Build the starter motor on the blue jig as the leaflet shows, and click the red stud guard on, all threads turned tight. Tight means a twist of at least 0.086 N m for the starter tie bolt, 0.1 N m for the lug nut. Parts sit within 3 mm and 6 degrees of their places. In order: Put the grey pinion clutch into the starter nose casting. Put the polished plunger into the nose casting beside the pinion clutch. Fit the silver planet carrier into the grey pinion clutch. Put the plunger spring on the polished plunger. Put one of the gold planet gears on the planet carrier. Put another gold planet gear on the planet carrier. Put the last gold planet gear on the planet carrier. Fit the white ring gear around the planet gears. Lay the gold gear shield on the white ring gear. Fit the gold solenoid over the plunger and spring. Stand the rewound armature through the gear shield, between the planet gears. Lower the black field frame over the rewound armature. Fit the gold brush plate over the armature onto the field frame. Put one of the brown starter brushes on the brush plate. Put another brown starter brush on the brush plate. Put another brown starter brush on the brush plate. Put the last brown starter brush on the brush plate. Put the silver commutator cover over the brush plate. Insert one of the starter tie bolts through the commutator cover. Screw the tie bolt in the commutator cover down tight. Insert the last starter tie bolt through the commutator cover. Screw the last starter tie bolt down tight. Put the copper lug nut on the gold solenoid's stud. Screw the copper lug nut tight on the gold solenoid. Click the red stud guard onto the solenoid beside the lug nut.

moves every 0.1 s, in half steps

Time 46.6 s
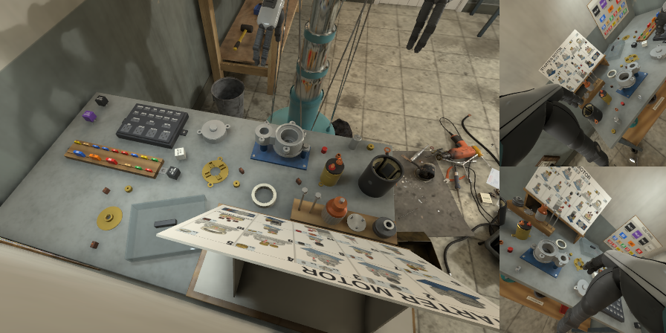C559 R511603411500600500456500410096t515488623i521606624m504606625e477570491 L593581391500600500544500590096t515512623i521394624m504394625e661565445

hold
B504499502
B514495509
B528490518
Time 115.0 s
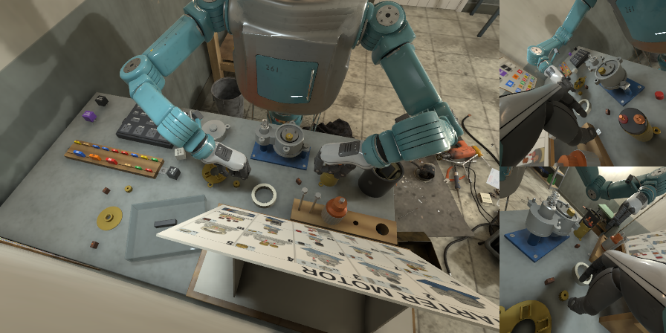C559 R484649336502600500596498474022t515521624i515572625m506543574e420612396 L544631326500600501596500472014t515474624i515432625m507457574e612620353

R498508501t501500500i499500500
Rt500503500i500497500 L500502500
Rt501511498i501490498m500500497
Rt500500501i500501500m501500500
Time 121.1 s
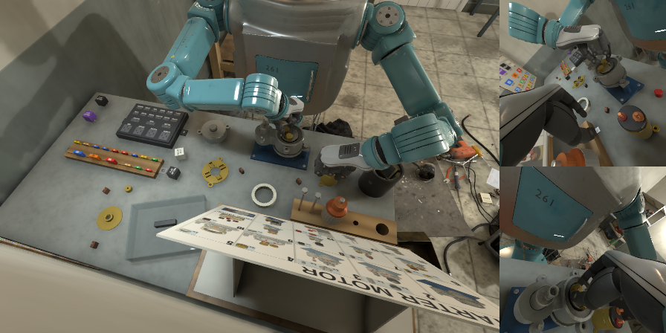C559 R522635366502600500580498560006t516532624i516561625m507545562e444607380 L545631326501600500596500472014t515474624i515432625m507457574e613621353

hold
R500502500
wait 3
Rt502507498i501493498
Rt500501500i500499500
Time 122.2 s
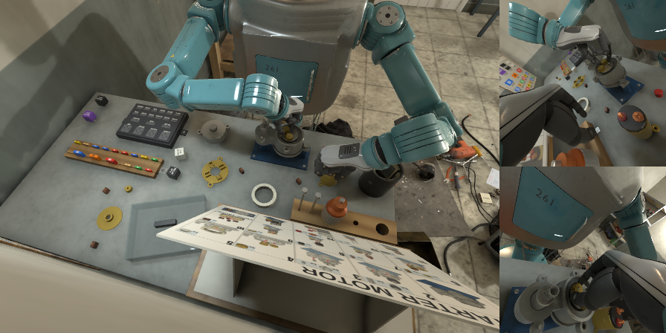C559 R522635366502600500580499560009t516530624i516563625m507545562e444607380 L545632326501600500596500472014t515474624i515432625m507457574e613621353

Rt500496500i500503500
Ri500503500m500499505
Rm500498507
Ri499502500m500499508
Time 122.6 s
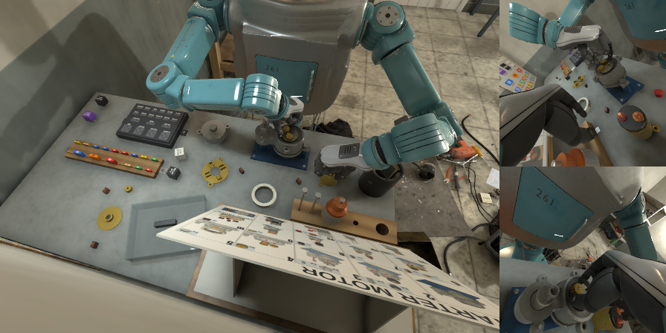C559 R522635366502600500580499560014t516526624i516567626m507544566e444607380 L545632326501600500596500472014t515474624i515432625m507457574e613621353

R500494500m500500506
R500480500m500500505
R487462497500506500500t500496500i500503500m500500502
R463444489500520500500i500503500m500500502
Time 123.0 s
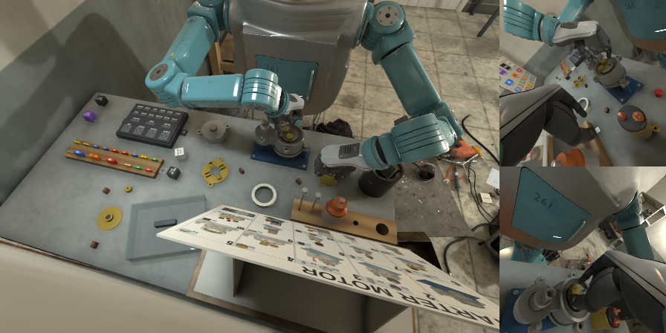C559 R521631366502600500581499559015t516526624i515569626m507543573e443605380 L545632326500600500596500472014t515474624i515432625m507457574e613621353

R429440480500534500500
R399454473500542500500
R380474467500544500500e403486556
R372490464500546500500e408492562
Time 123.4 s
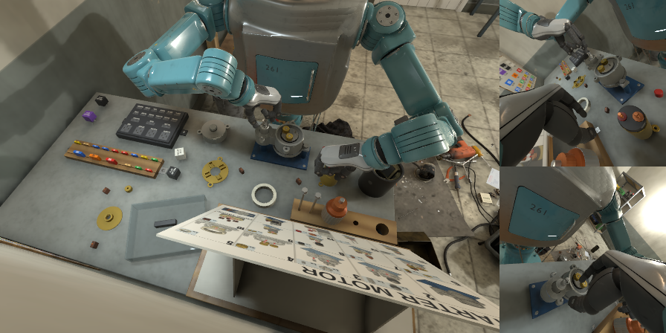C559 R505622362502600499592499539020t515522624i515571626m507544574e427601388 L545632326500600500596500472014t515474624i515432625m507457574e613621353

R372498464500546500500e416498569
R371504467503546501500e426502571
R373508466501544502500e438500567
R372514464501544502500
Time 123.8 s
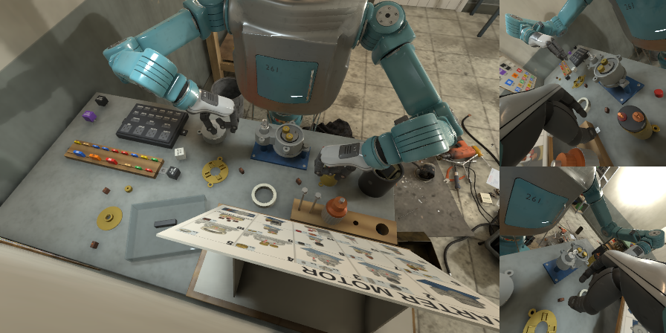C559 R479621355502600500600498506020t515522624i515571626m507544574e412601402 L545631326500600500596500472014t515474624i515432625m507457574e613621353

R372516464500546500500
R372520464500546500500
R375524465500546500500
R375528465501546502500
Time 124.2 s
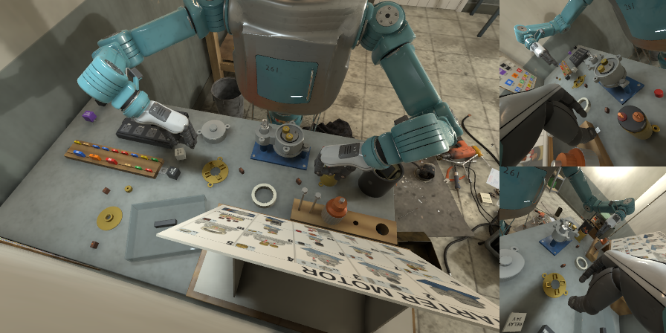C559 R452625347502600499597498474020t515522624i515571626m507544574e404602414 L545631326500600500596500472014t515474624i515432625m507457574e613621353

R376530467501546502500e482498536
R377536466499544503500e487498527
R377542466498546501500e490504521
R380548467500546500500e496510513
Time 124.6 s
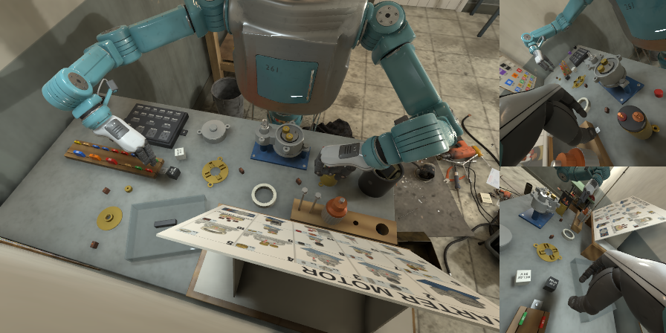C559 R423633339502600499580498441020t515522624i515571626m507544574e401603420 L545632326500600500596500472014t515474624i515432625m507457574e613621353

R391554470500544500500
R411560475501538502500
R436558481499532503500
R464550487499522503500
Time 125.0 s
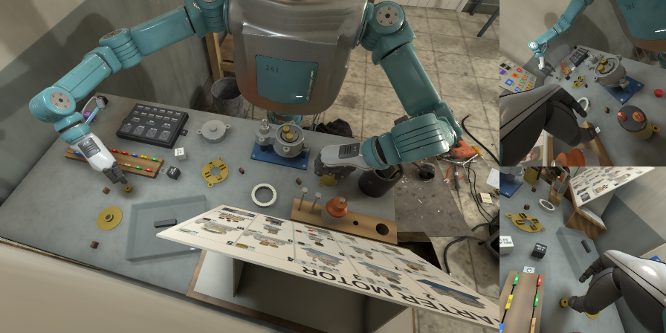C559 R404645334502600499561498421020t515522624i515571626m507544574e401606420 L545632326501600500596500472014t515474624i515432625m507457574e613621353

R483536493498514501500
R496518497
hold
hold
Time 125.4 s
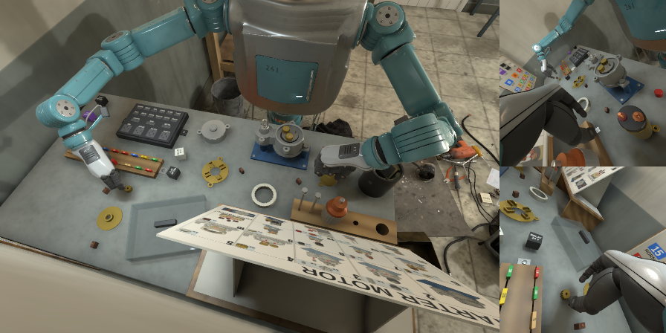C559 R401649333501600498556498417020t515522624i515571626m507544574e401607421 L545631326501600500596500472014t515474624i515432625m507457574e613621353

hold
R500508500
R502518499
R504528500
R504534500501500502500t500503500i500497500
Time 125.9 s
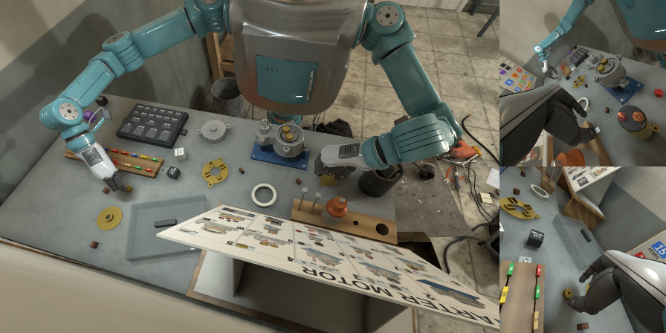C559 R402652333501600498556498417020t515522624i515571626m507544574e401609421 L545632326501600500596500472014t515474624i515432625m507457574e613621353

R502538499t500505499i501495499
R500536500t500502500i500498500
R500528500t500504499i500496499
R498520501t499500500i499501500
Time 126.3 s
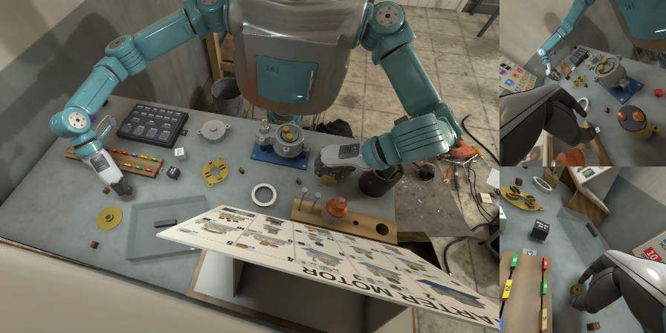C559 R402660333500600499556499417015t516526624i515568625m507544574e402612421 L545632326501600500596500472014t515474624i515432625m507457574e613621353

Rt500502500i500497500
Rt500499501i500502501
Ri500501500
hold
Rt500499500
Rt500506500i500496500
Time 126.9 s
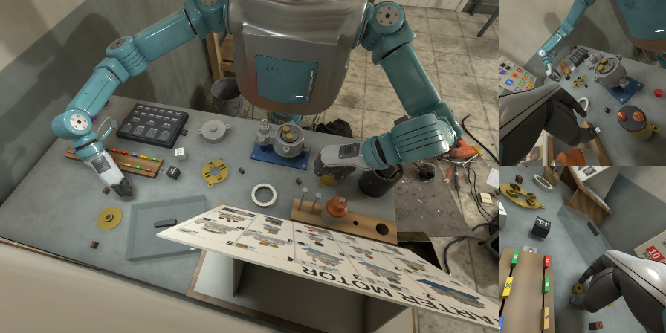C559 R402661333500600499556499417015t515526625i515568625m507544574e402612421 L545632326501600500596500472014t515474624i515432625m507457574e613621353

hold
Ri500496500
Rt500505500i500496500
Rt500502500i500495500
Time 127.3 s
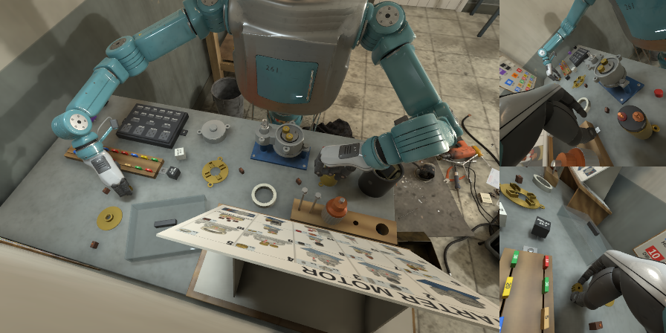C559 R402661333500600499556499417007t515531625i515564625m507544574e402612421 L545632326501600500596500472014t515474624i515432625m507457574e613621353

Rt500503499i500497499
Rt500508497i501493497m500500498
Rt501513496i502489496m500500497
R502490499m500500497
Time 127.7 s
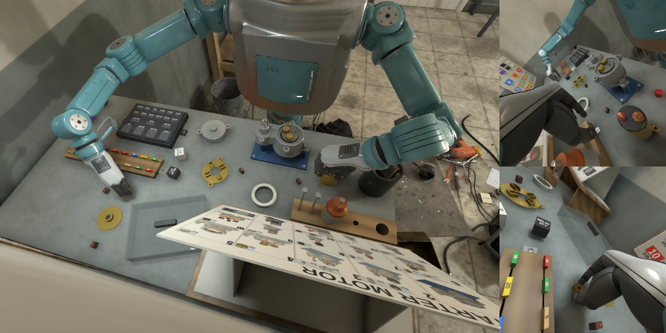C559 R402661333500600499556499417005t515533624i515562625m507544572e402612421 L545632326501600500596500472014t515474624i515432625m507457574e613621353

R503472501500502500500t502512496i502489497m500500497
R513446503500504500500m500500497e490474512
R530420507500508500500m500500497e485464519
R559408515502510499500t502511497m500500497e484464526 L500500500
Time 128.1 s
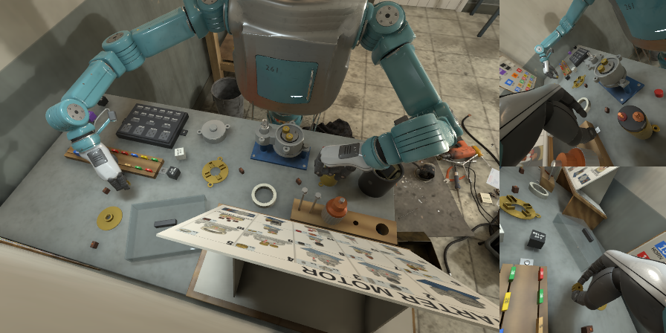C559 R405651334500600499553499415004t515534624i516562625m507544569e400608423 L545631326501600500596500472014t515474624i515432625m507457574e613621353

R587408521502512499500e485468532
R607418526500512500500m500500497
R620430529499512498500
R628442532499512498500m500500497
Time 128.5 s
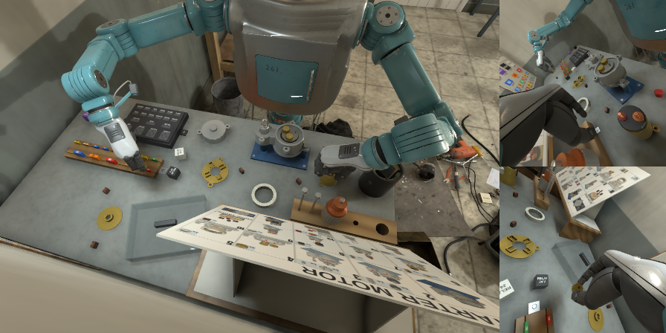C559 R425634339500600499546499411005t515533624i516562625m507544565e398602428 L545632326501600500596500472014t515474624i515432625m507457574e612621353

R631450532501514497500
R633458533502514499500
R635464532502512499500m500501499e515480454
R635470532501512497500
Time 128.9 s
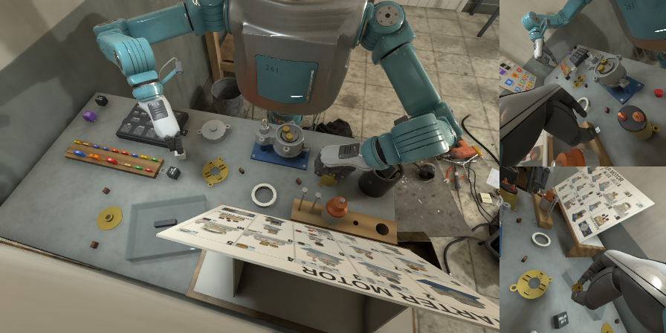C559 R453625346499600499537499407005t515533624i516562625m507544563e400598422 L545632326501600500596499472014t515474624i515432625m507457574e612621353

R636474534501514497500
R638480533502514499500
R638484533500512500500
R638490533499512498500
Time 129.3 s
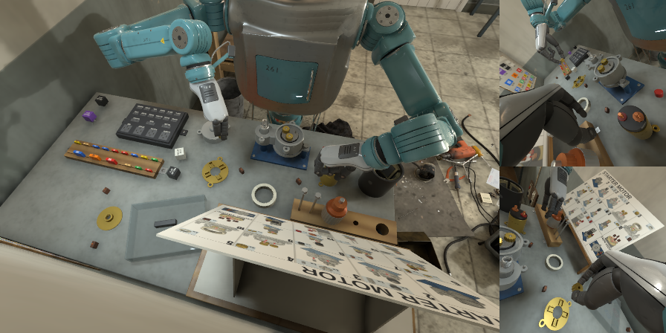C559 R478620352499600499530499404005t515533624i516562625m507545563e410594404 L545631326501600500596499472014t515474624i515432625m507457574e612621353

R639494535501514497500e596468402
R639502535502514499500e616464405
R638510533500512500500
R628522532500512500500e628468435
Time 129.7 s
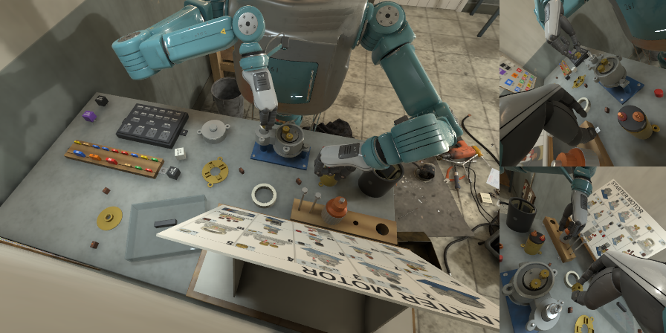C559 R510620360499600499520499402005t515533624i516562625m507545563e433588385 L545632326501600500596499472014t515474624i515432625m507457574e612621353

R610534527501512497500e612466456
R580540520499508498500
R547542512499506498500t503511497
R521532505
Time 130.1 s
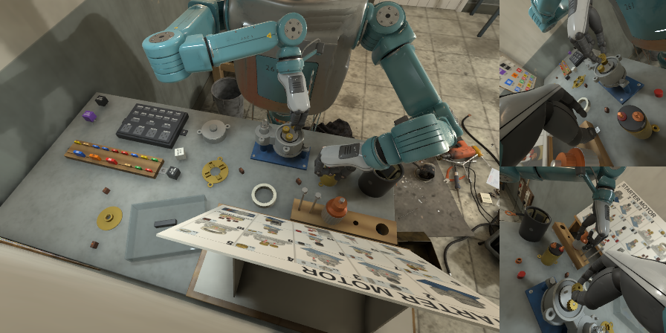C559 R527627364499600499514499401005t515533624i516562625m507545563e452585378 L545632326501600500596499472014t515474624i515432625m507457574e612621353

R506516504
R501504502
hold
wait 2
R500502500
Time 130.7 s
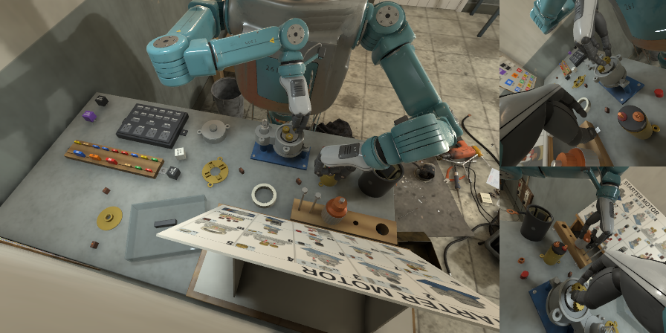C559 R528630364500600499512499401005t516533624i516562625m507545563e452586377 L545632326501600500596500472014t515474624i515432625m507457574e612621353

hold
R500506500
R500508500
R500508500
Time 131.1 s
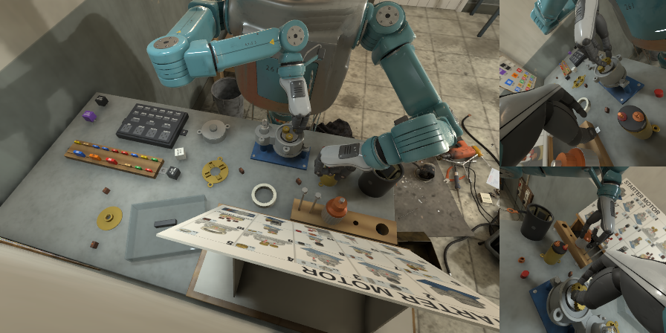C559 R528631364500600499513499401005t516533624i516562625m507545563e452587377 L545632326501600500596500472014t515474624i515432625m507457574e612621353

R500506500
R500504500
R500506500
R500508500
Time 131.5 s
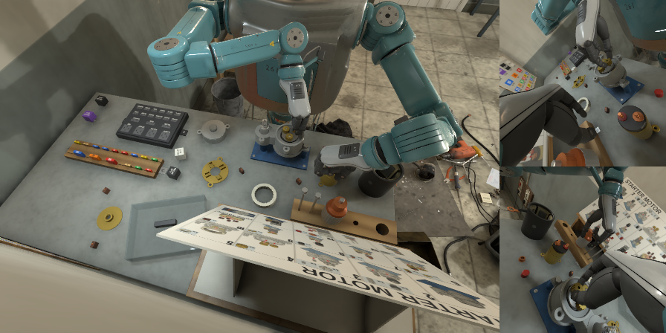C559 R528632364500600499513499401005t516533624i516562625m507545563e452587377 L545632326501600500596500472014t515474624i515432625m507457574e612621353

R500510500
R500510500
R500508500
R500506500
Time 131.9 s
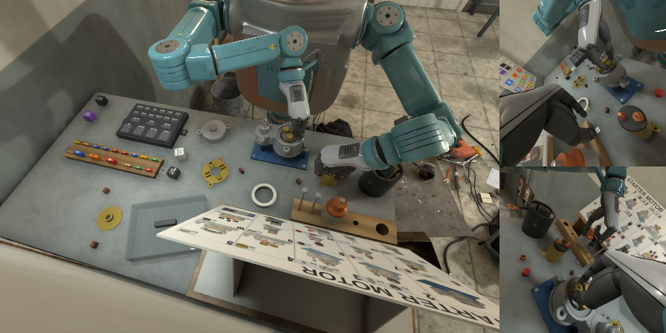C559 R528634364500600499513499401005t516533624i516562625m507545563e452588377 L545632326501600500596500472014t515474624i515432625m507457574e612621353

R500504500
hold
R500502500
hold
R500500500
hold
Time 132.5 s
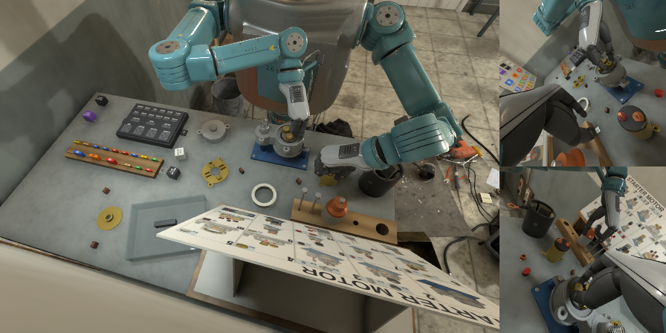C559 R528635364500600499513499401005t516533624i516562625m507545563e452589377 L545632326501600500596500472014t515474624i515432625m507457574e612621353

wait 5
Rt501505499i501495499
Rt500499500i500501500
hold
Rt500499500i500502500
Rt500498500i500502500
